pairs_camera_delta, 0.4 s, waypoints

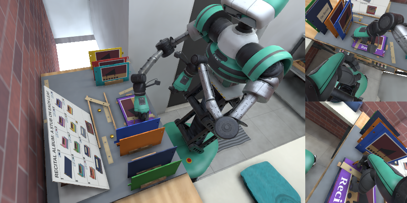R -51 85 1055, -10 66 74, 26 74 -62, 19, tips 17 23 106, 17 71 108, 7 44 74, -10 40 66, -21 39 59. L 111 -86 1042, -24 11 96, 43 -88 21, 12, tips 15 -33 124, 24 -60 125, 6 -60 125, -10 -40 66, -21 -39 60. Base. Camera 868, 11 -66 -74

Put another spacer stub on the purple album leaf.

R: position x=-1 y=+4 z=+5 rotation rx=-0.1 ry=+0.0 rz=+0.1 grip=-2 thumb thumb_x=+0 thumb_y=+2 thumb_z=+0 index index_x=+0 index_y=-2 index_z=+0 middle middle_x=+0 middle_y=+0 middle_z=+0 ring ring_x=+0 ring_y=+1 ring_z=-1 little little_x=+0 little_y=+0 little_z=-1 | L: position x=+0 y=+0 z=+0 grip=+1 thumb thumb_x=-1 thumb_y=+0 thumb_z=+0 index index_x=+0 index_y=+0 index_z=+0 middle middle_x=+0 middle_y=+0 middle_z=+0 ring ring_x=+0 ring_y=+0 ring_z=+0 little little_x=+0 little_y=+0 little_z=+0 | base forward=+0 left=+0 turn_left=+0.0
